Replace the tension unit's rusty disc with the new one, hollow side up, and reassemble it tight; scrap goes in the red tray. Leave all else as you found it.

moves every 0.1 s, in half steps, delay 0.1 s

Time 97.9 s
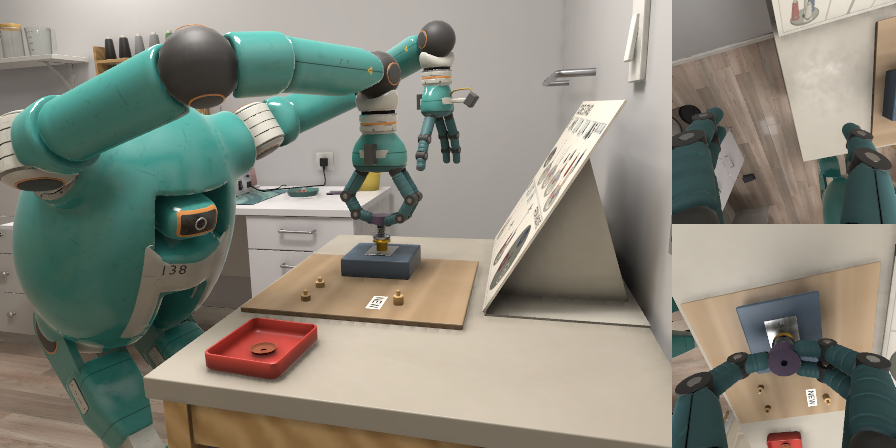C512 R518546467500600500584500446022t500479629i512517630m488518631e461485419 L552526529500600500443500418126t500575645i512426647m488426647e518484595

R499500501501622501500
R499500501501622501500e497478508
R499500501500618500500
R499502501500606500500
R499502501501586501500
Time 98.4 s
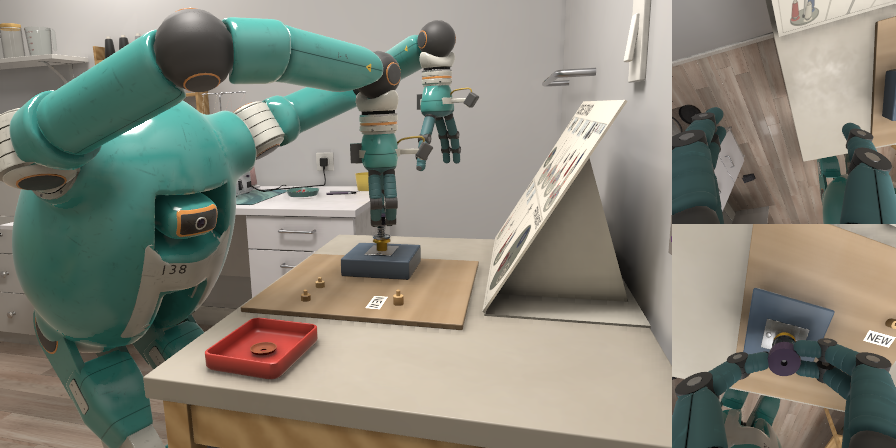C512 R518546467500600500490500401022t500479629i512517630m488517630e460480420 L552526529500600500443500418126t500575645i512426647m488426647e518484595

R499500501501550501500
R499500501500518500500
hold
hold
Rt500504498i500496498m500496498
R500500503500496500500t500502499i500499499m500499499
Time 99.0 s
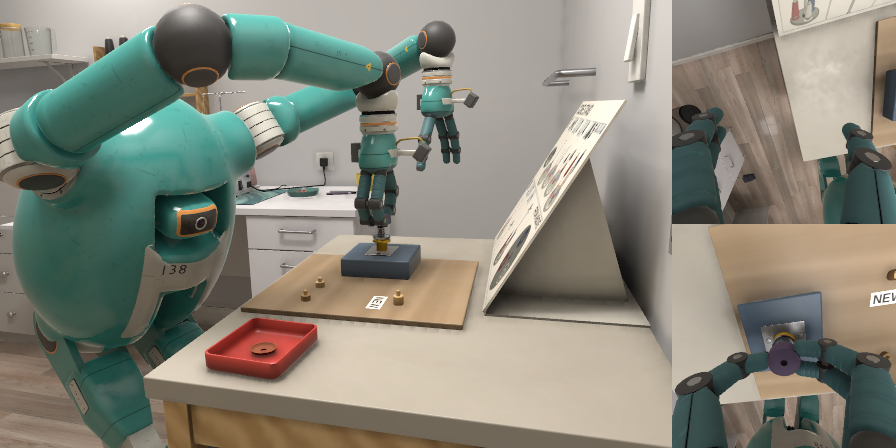C512 R518546467500600500459500409022t500479629i512517630m488517630e460479421 L552526529500600500443500418126t500575645i512426647m488426647e518484595

R500500503500494500500t500499500i500501500m500501500e500494506
R499502501500488500500t500498500i500502500m500502500
R499500501500466500500t500496500i500503500m500503500
R500500500500438500500t500495500i500504500m500504500
R500500500499410499500i500505500m500505500
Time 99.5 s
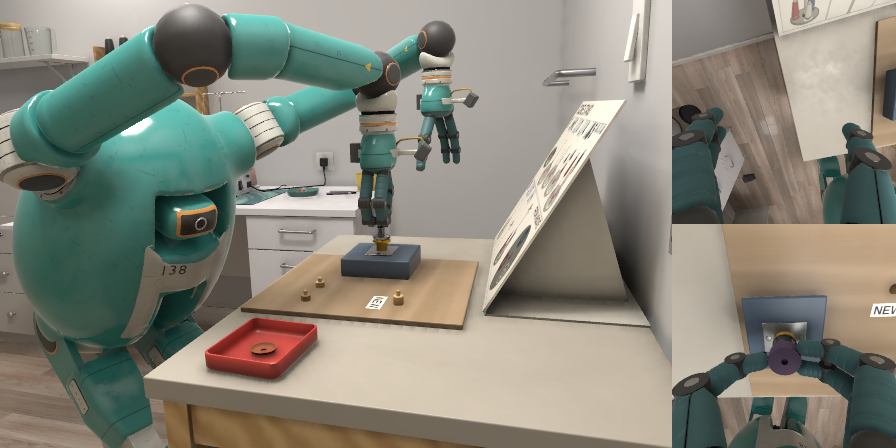C512 R518546467500600500477500403027t500476629i512521631m488520631e460479421 L552526529500600500443500418126t500575645i512426647m488426647e518484595

R500500500499390499500t500499500i500505500e503514495
R500500500499382499500i500502500
R500500500500380500500
R500502497500380500500e505520493
R501500499500380500500
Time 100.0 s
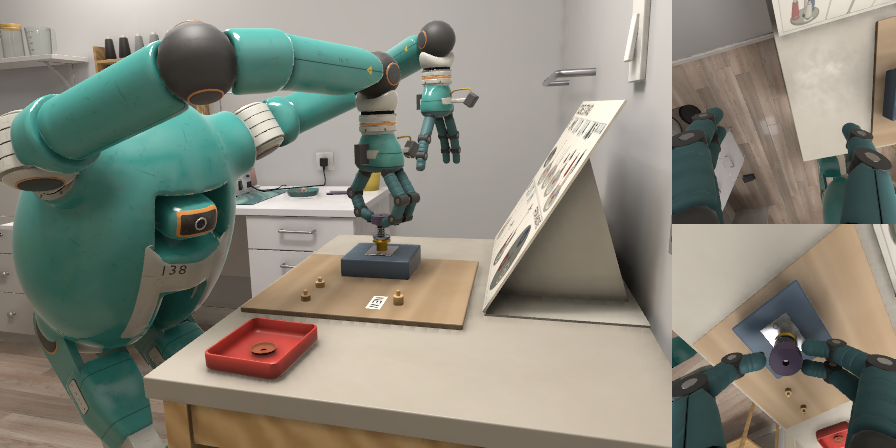C512 R518546467500600500579500438034t500474629i512525631m488524631e461485419 L552526529500600500443500418126t500575645i512426647m488426647e518484595

R500500500499380499500
R500500500500380497500e503516495
R499500499500380500500
R500500497500380500500e502514496
R500500500500378500500
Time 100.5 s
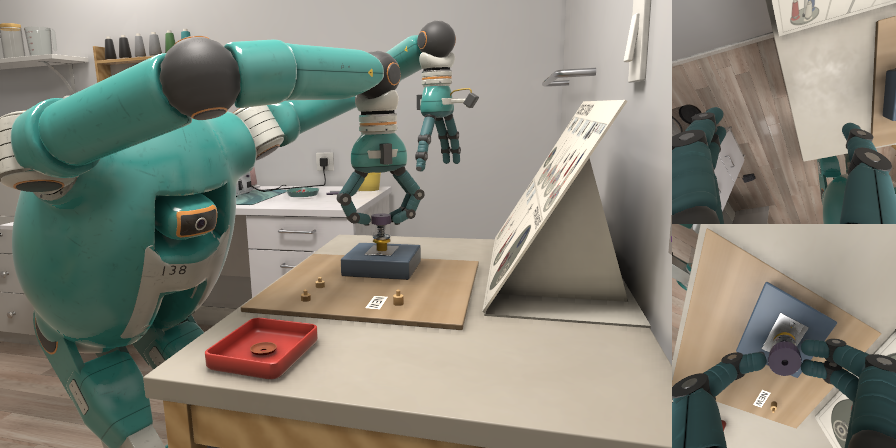C512 R518546467500600500594500533033t500474629i512525631m488524631e462488418 L552526529500600500443500418126t500575645i512426647m488426647e518484595

R501500499499378499500e500510497
R500500500499380499500
R500500500499380499500
R501500501500380500500e501512499
R500500500500380500500
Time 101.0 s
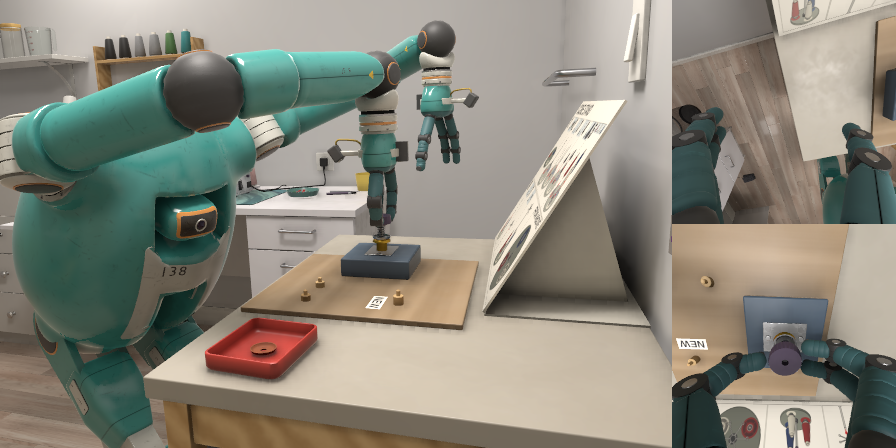C512 R518546467500600500512500599033t500474629i512525631m488524631e463492417 L552526529500600500443500418126t500575645i512426647m488426647e518484595

R500500500499380499500
R500502500499378499500e504510502
R501500501500378500500
R501498501500380500500e503506500
R500502500500380500500
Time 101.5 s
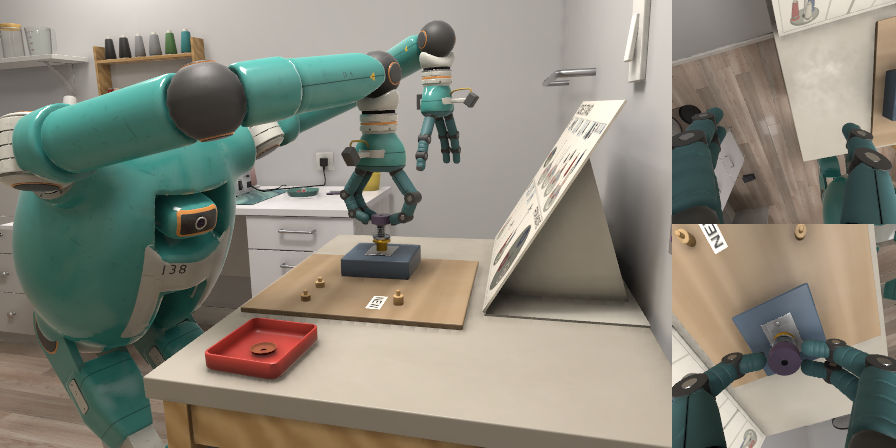C512 R518546467500600500411500545033t500474629i512525631m488524631e463496417 L552526529500600500443500418126t500575645i512426647m488426647e518484595

R500500500500380497500e500506497
R500500500500380497500
R500498500499388499500
R500500500500428500500
R500500500500474500500
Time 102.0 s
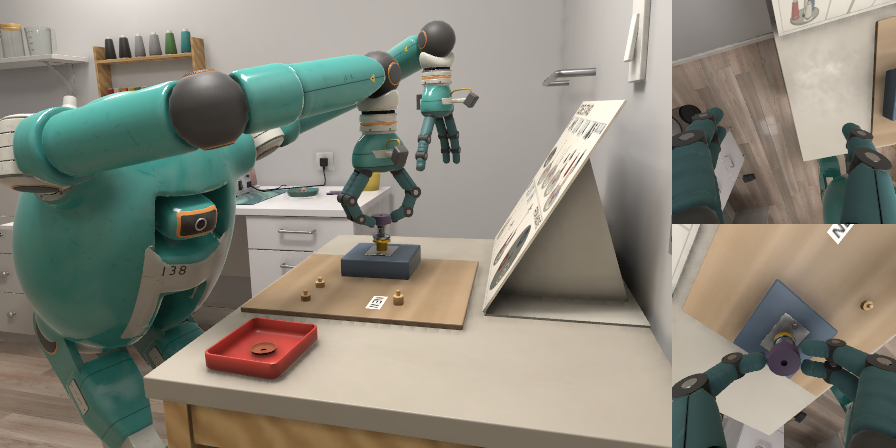C512 R518546467500600500412500452033t500474629i512525631m488524631e464498417 L552526529500600500443500418126t500575645i512426647m488426647e518484595

hold
hold
R500500500500502500500t500505501i500496500m500496500
R500500500500506500500t500506501i500495500m500495500
R500500500500514500500i500495500m500495500
R500500500500526500500t500499500i500495500m500495500e500490500
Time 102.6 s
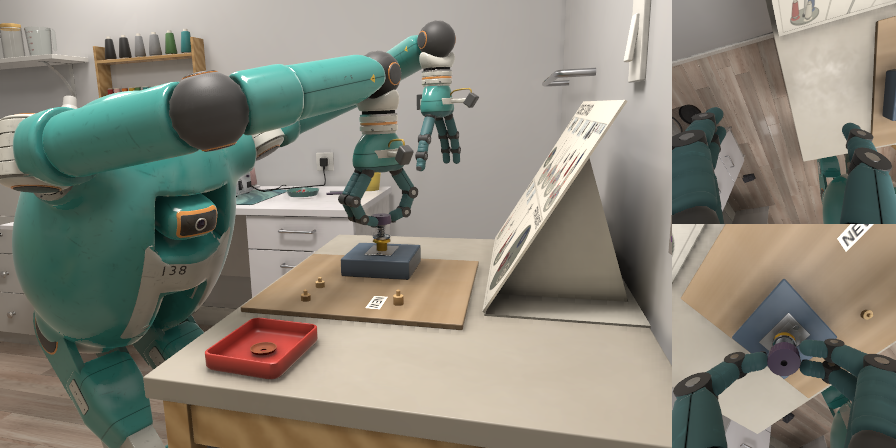C512 R518546467500600500412500453026t500478630i512521631m488521631e464498417 L552526529500600500443500418126t500575645i512426647m488426647e518484595

R500500500500548500500i500495500m500495500 Le500498500
R499500499500572500500i500499500m500499500
R501500499501596501500t500503498i500499499m500499499
R501504499501612501500t500505498i500497498m500497498
R500500500501618501500t500507497i500496498m500495497
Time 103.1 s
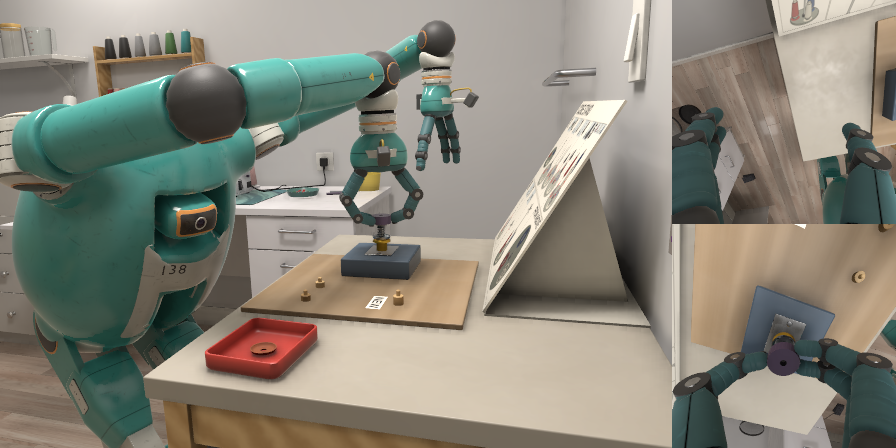C512 R518546467500600500401500514025t500477629i512518631m488519631e463496417 L552526529500600500443500418126t500575645i512426647m488426647e518484595

R500500500500620500500t500505498e499492499
R500500500501622501500t500506498i500495498m500493498
R500500500501622501500e496484501
R500500500501622501500t500506498i500494498
R500500500499622501500
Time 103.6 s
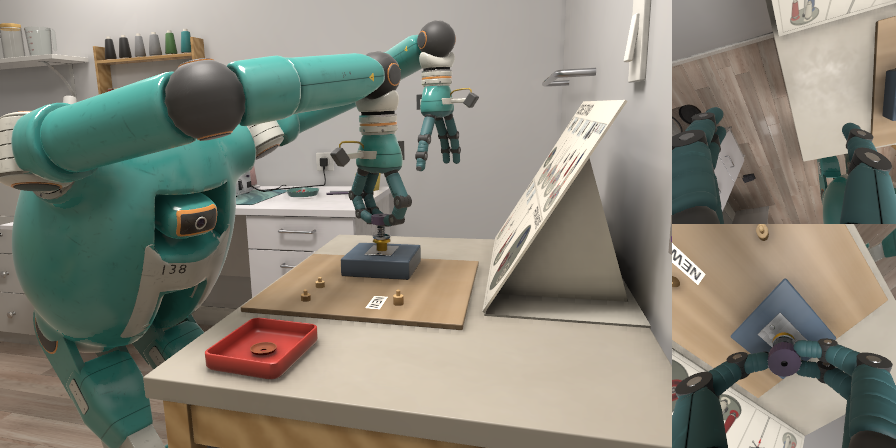C512 R518546467500600500469500595022t500479629i512517630m488518631e463493417 L552526529500600500443500418126t500575645i512426647m488426647e518484595

R500500500500620503500e498486504
R500500500501620501500
R500500500501622501500
R500500500500622500500
R500500500500620500500e496484501
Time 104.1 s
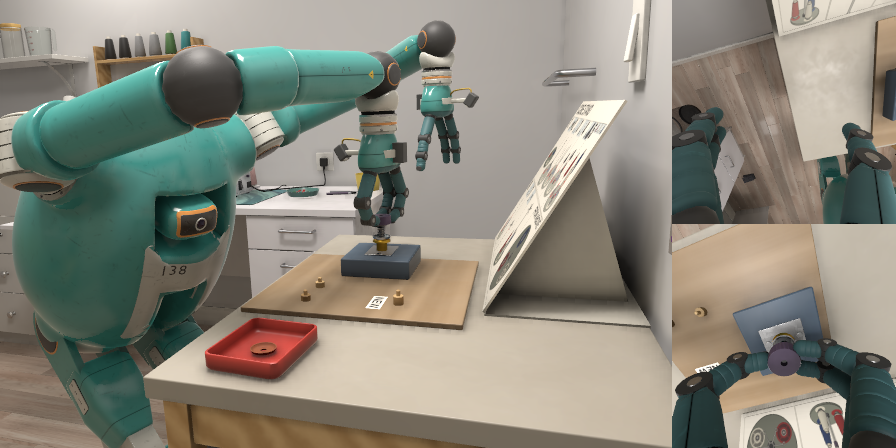C512 R518546467500600500572500569022t500479629i512517630m488518631e462490418 L552526529500600500443500418126t500575645i512426647m488426647e518484595

R500500500501620501500
R500500500501622501500e496480504
R500500500501622501500
R500500500500620500500
R500502500501620501500e496482504
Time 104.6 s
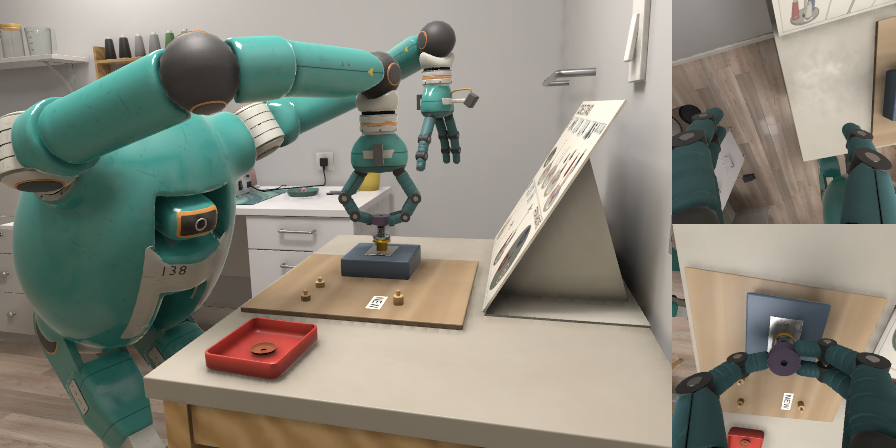C512 R518546467500600500594500466022t500479629i512517630m488518631e461486419 L552526529500600500443500418126t500575645i512426647m488426647e518484595

R499502501501622501500
R499500501501622501500
R499500501500620500500e495478507
R499502501500618500500
R499502501501606501500
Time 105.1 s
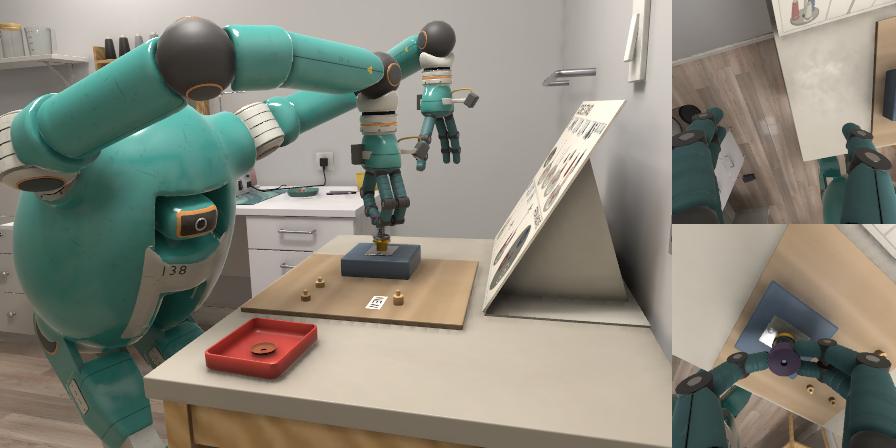C512 R518546467500600500511500401022t500478629i512517630m488518631e460480420 L552526529500600500443500418126t500575645i512426647m488426647e518484595

R499500501501586501500
R499500501499550501500
R499502501500518500500
hold
hold
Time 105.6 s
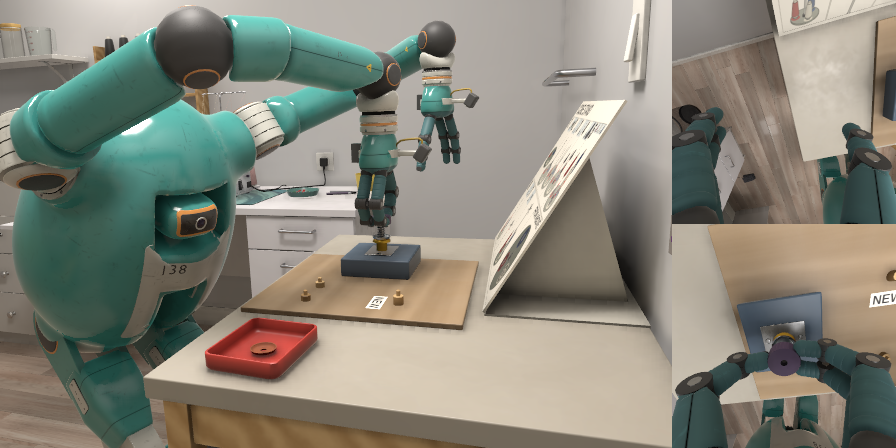C512 R518546467500600500459500409022t500479629i512517630m488518631e460479421 L552526529500600500443500418126t500575645i512426647m488426647e518484595

Rt500505498i500496499m500496498
R500500503500496500500t500502499i500499499m500498499
R499500501500494500500t500499500i500501500m500501500
R499502501500488500500t500498500i500502500m500502500
R499502501500464500500t500496500i500503500m500503500e501500501
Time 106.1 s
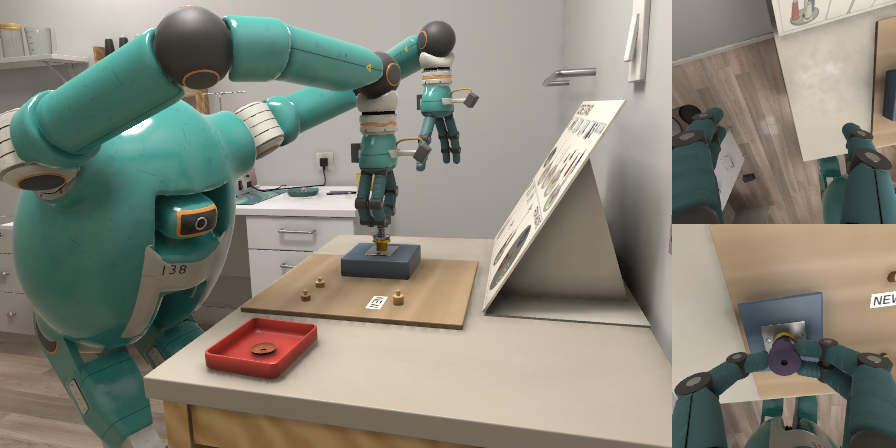C512 R518546467500600500462500408024t500477630i512518631m488519631e460479421 L552526529500600500443500418126t500575645i512426647m488426647e518484595

R500500500500438500500t500496500i500504500m500504500
R501500501499412499500i500506500m500505500
R500500500499392499500t500499500
R500500500500382500500i500503500e502516493
R500500497500380500500
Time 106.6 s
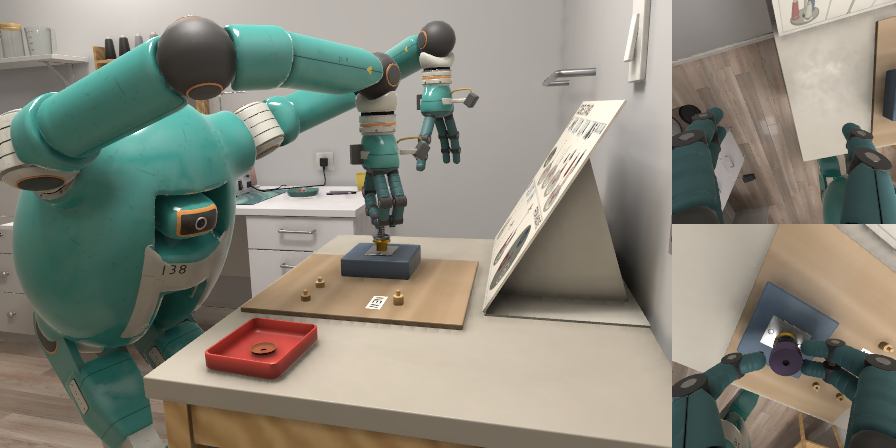C512 R518546467500600500544500410034t500474629i512525631m488524631e461483419 L552526529500600500443500418126t500575645i512426647m488426647e518484595

R500500500501380499500
R500500500500380497500e503520492
R500500497499378499500
R500500497499378499500e503512497
R500500500500380500500
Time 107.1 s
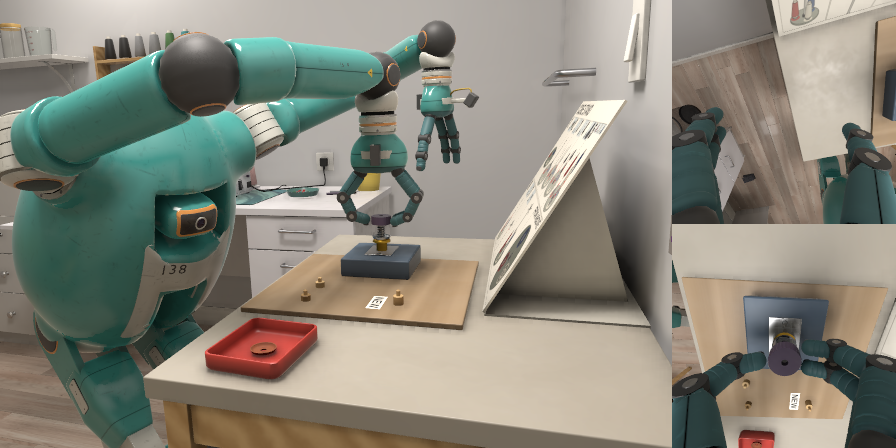C512 R518546467500600500600500500034t500474629i512525631m488525631e462488418 L552526529500600500443500418126t500575645i512426647m488426647e518484595

R500498500500380500500
R500500500499380499500e503514497
R501500499499380499500
R500500500499380499500e500510497
R500502500500378500500
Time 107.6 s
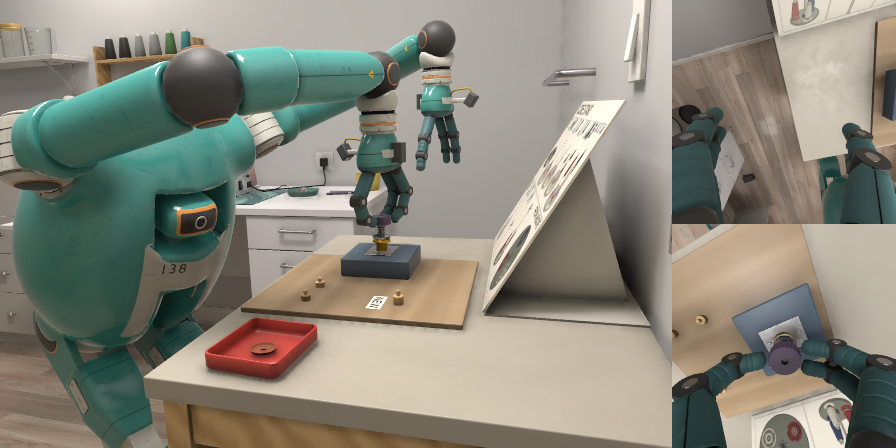C512 R518546467500600500544500590034t500474629i512525631m488525631e462492417 L552526529500600500443500418126t500575645i512426647m488426647e518484595

R500500500500378500500e503510500
R500500500499380499500
R501500501499380499500
R501502501500380500500e501512501
R501500499500380500500
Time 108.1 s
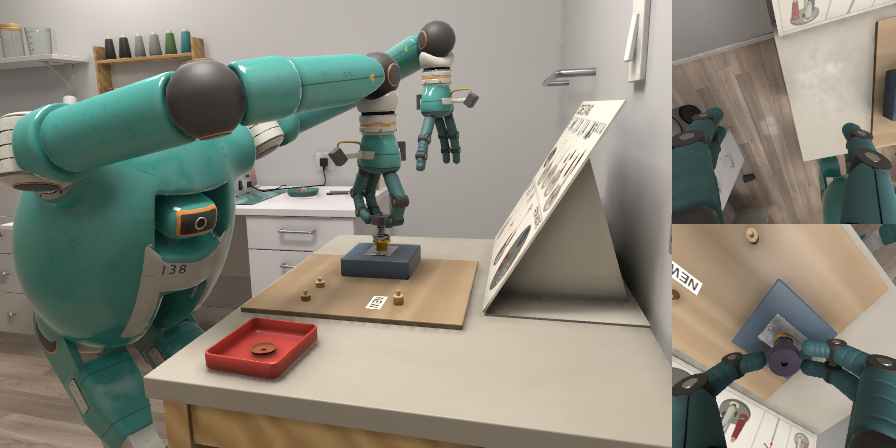C512 R518546467500600500439500579034t500474629i512525631m488525631e463495417 L552526529500600500443500418126t500575645i512426647m488426647e518484595

R501498499499380499500e501504499
R500500500499378499500
R499500501499378499500
R499500501500380500500e501504499
R500500500500388500500 Le500498500
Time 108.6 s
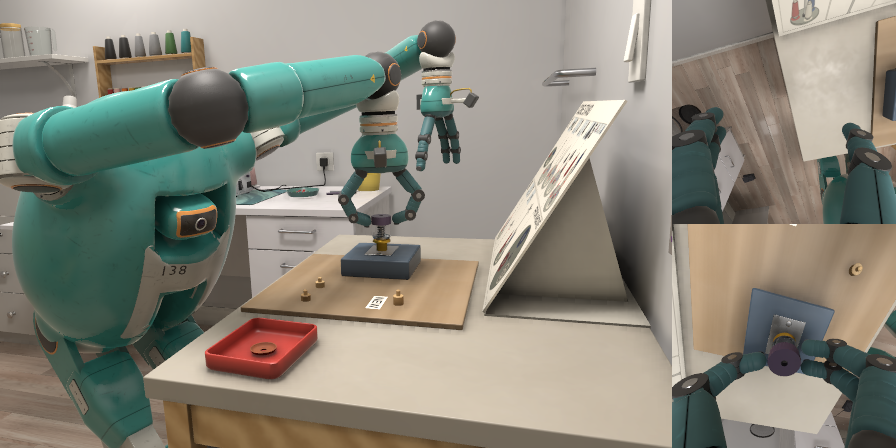C512 R518546467500600500402500480034t500474629i512525631m488525631e464497417 L552526529500600500443500418126t500575645i512426647m488426647e518485595

R501500499500428500500
hold
R500504500500496500500
hold
Rt500506500i500496500m500496500
R500498500500504500500i500495500m500495500
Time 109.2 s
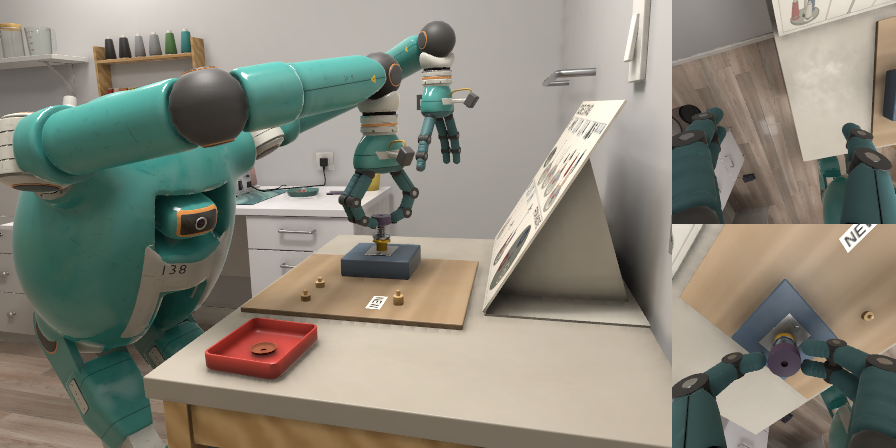C512 R518546467500600500414500450034t500474629i512525631m488524631e464497417 L552526529500600500443500418126t500575645i512426647m488426647e518484595

R500498500500506500500i500495500m500495500
R500500500500514500500t500499500i500495500m500495500
R499500499500526500500i500495500m500499500
R499500499500548500500i500499500
R500500500500572500500t500504497i500498498m500497498
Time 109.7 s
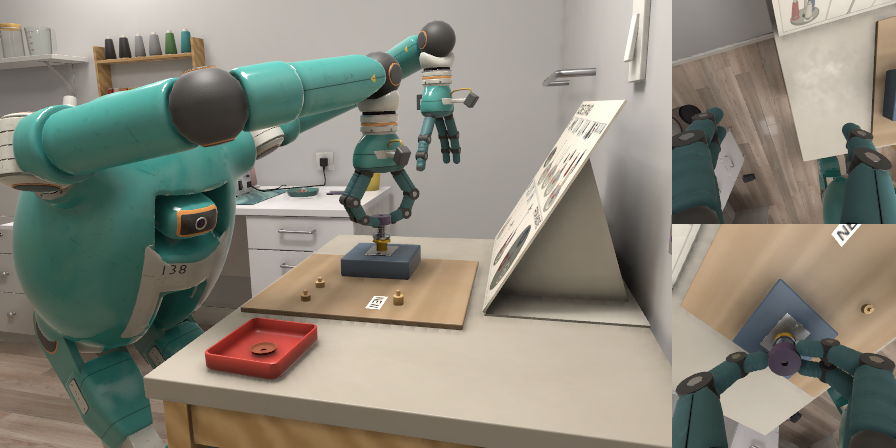C512 R518546467500600500407500464026t500476630i512518631m488520631e463497417 L552526529500600500443500418126t500575645i512426647m488426647e518484595

R501500501500594500500t500508496i500495497m500493497
R500500500501610501500t500509496i500494497m500493497
R500500500501618501500m500493497e499490499
R500500500500620500500t500508497i500494497m500493497
R500498500500620500500t500509496i500493497m500492496
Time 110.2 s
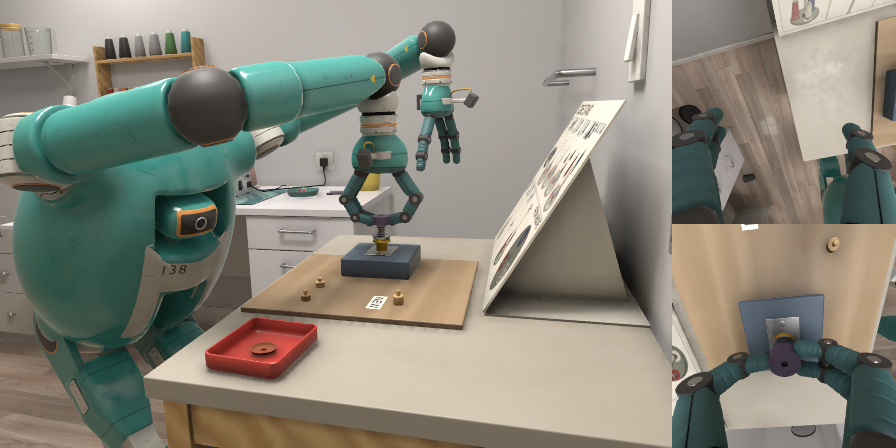C512 R518546467500600500416500554021t500479628i512517630m488518630e463495417 L552526529500600500443500418126t500575645i512426647m488426647e518484595

R500500500501620501500e499490501
R500500500501620501500t500511495i500490496m500489496
R500498500501620501500e499488501
R500500500501620501500
R500500500501620501500e496482501
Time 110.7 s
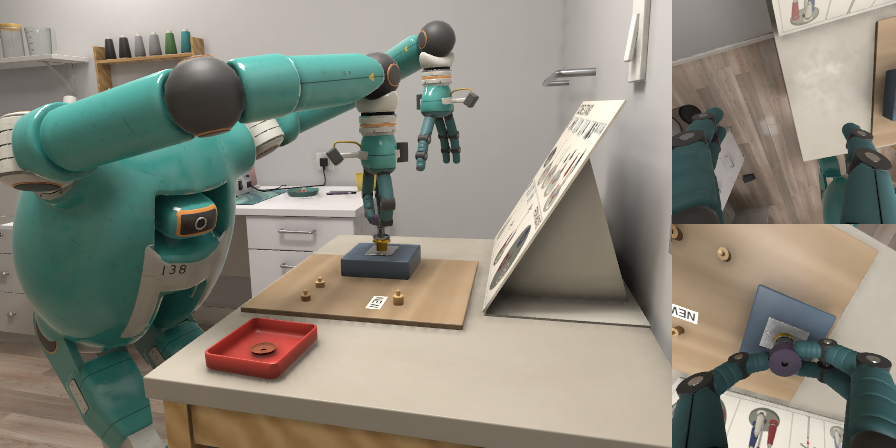C512 R518546467500600500511500599020t500480629i512517630m488518630e463493417 L552526529500600500443500418126t500575645i512426647m488426647e518484595

R500500500500620500500
R500500500499620501500
R500500500501620501500
R500500500501620501500e497484503
R500500500501620501500
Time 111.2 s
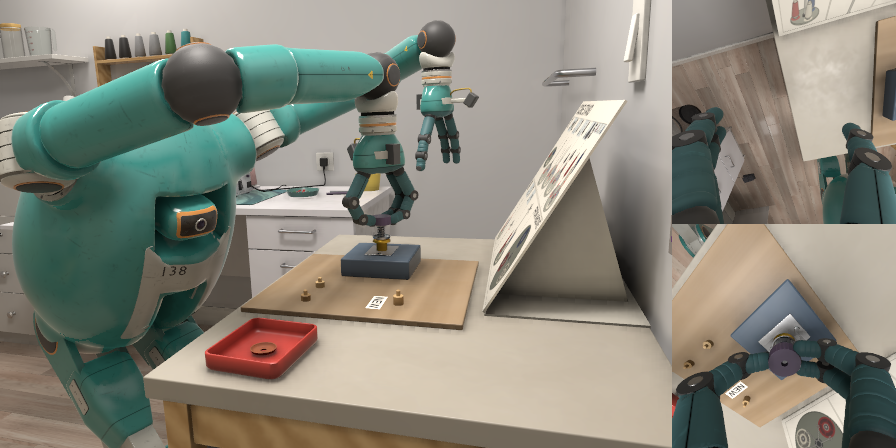C512 R518546467500600500594500535020t500480629i512517630m488518631e462489418 L552526529500600500443500418126t500575645i512426647m488426647e518484595

R500500500501620501500
R500500500501620501500e494482502
R500500500501616501500
R500500500500598500500
R500500500500578500500
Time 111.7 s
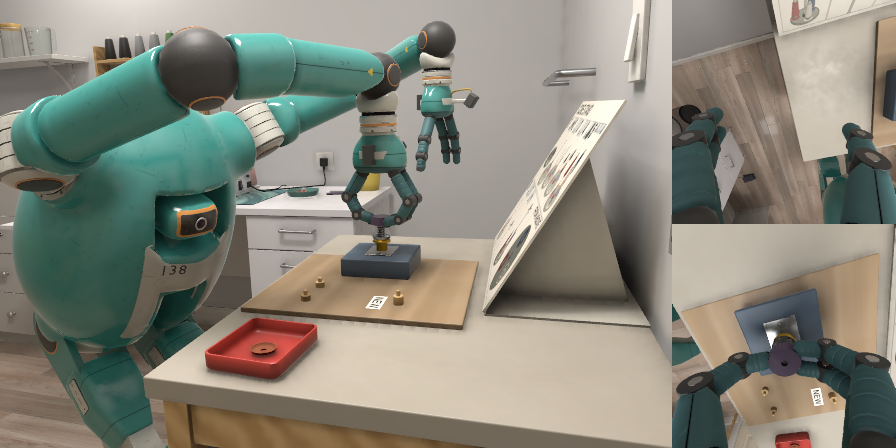C512 R518546467500600500575500434020t500480629i512517630m488518631e461485419 L552526529500600500443500418126t500575645i512426647m488426647e518484595

R499500499500570500500
R500500500501568501500e497484505
R499500501501568501500
R499500501500564500500
R499500501500550500500
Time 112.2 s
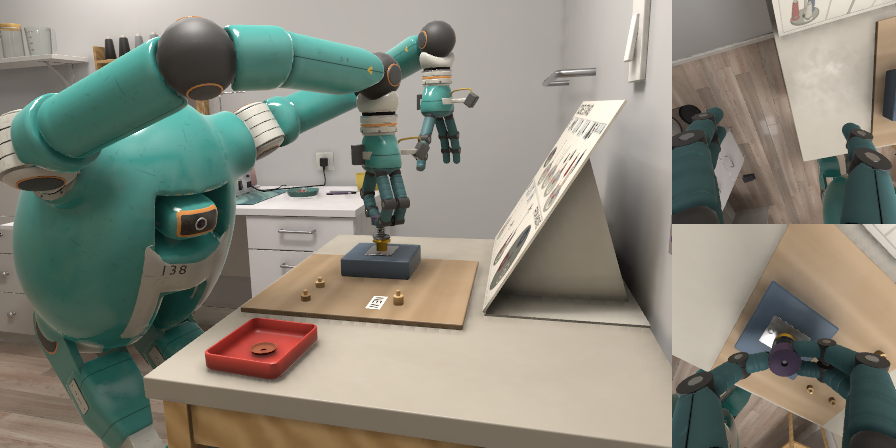C512 R518546467500600500526500403020t500480629i512516630m488518631e461482420 L552526529500600500443500418126t500575645i512426647m488426647e518484595

R499500501500534500500
R500500500500484500500
hold
hold
hold
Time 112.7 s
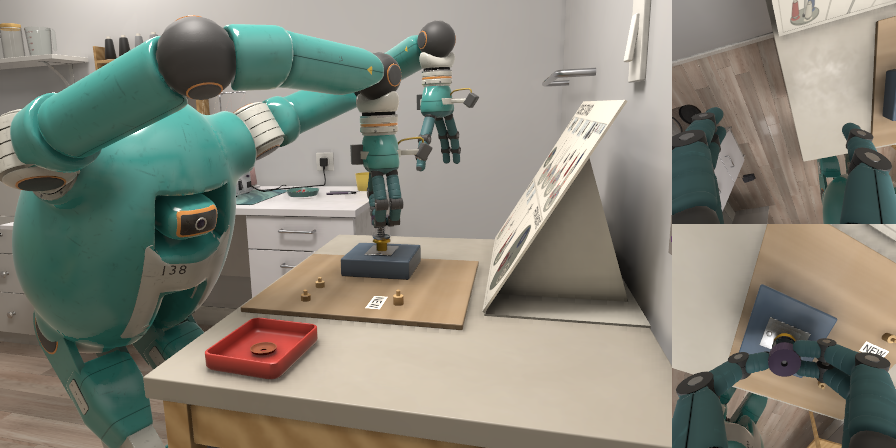C512 R518546467500600500514500401020t500480629i512517630m488517631e461482420 L552526529500600500443500418126t500575645i512426647m488426647e518484595

hold
Rt500505498i500495498m500495498
Rt500499500i500499500m500499500
R500500500500498500500t500498500i500501500m500501500
R499498501t500498500i500503500m500503500
R499488501500500500500t500497500i500504500m500504500
R499472501500502500500t500493501i500509500m500509500
R494448502t500487504i500519504m500516504
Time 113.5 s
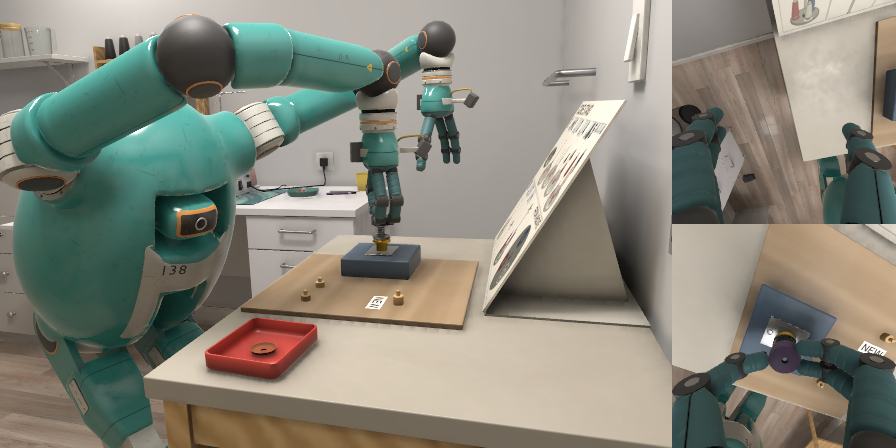C512 R518543467500600500514500401030t500475629i512521631m488522631e460481420 L552526529500600500443500418126t500575645i512426647m488426647e518484595

R487432503500498500500t500485511i500524516m500522516e487462506
R470428508500486500500t500483515i500519515m500519515e477454499
R457434514500474500500m500511510
R460452512500468500500m500503503
R473472508500468500500
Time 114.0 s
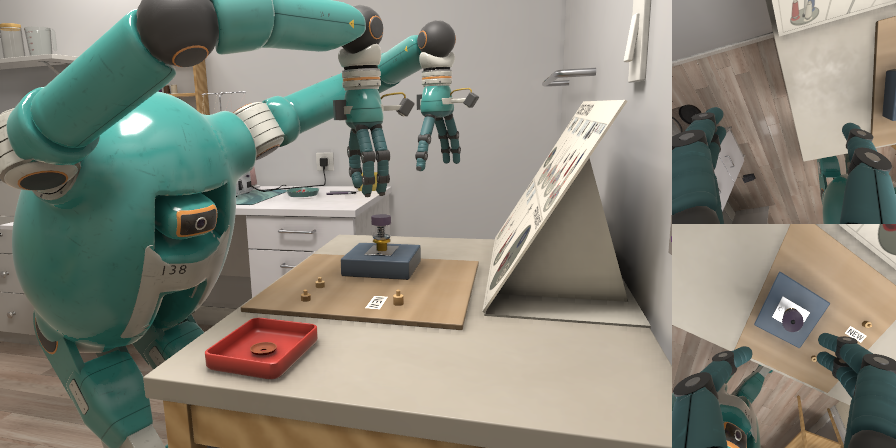C512 R510527470500600500530500404074t500454646i512545646m488545646e455472419 L552526529500600500443500418126t500575645i512426647m488426647e518484595

R487488503500480500500
R497496503t500500499
hold
Rt500499500
hold
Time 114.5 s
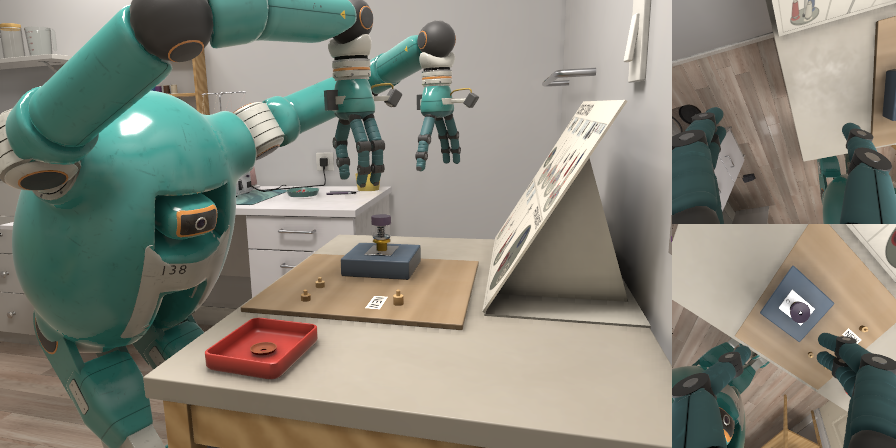C512 R509525470500600500538500407074t500454645i512545646m488545647e455471418 L552526529500600500443500418126t500575645i512426647m488426647e518484595

hold
hold
hold
hold
hold
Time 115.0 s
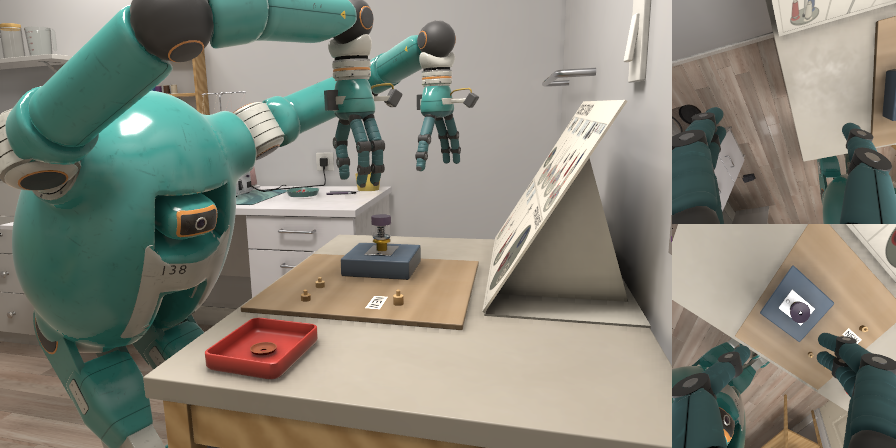C512 R509525470500600500538500407075t500453646i512545646m488545647e455471419 L552526529500600500443500418126t500575645i512426647m488426647e518484595

hold
hold
hold
hold
hold
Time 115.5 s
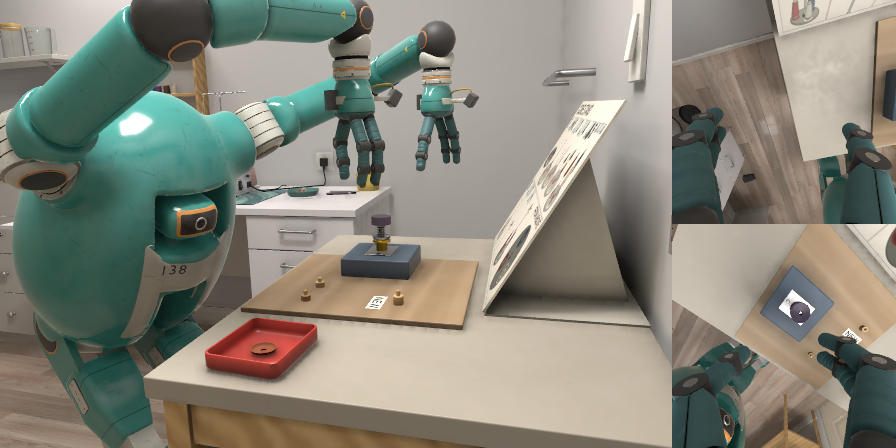C512 R509525470500600500538500407075t500453646i512545646m488545647e455471419 L552526529500600500443500418126t500575645i512426647m488426647e518484595

done
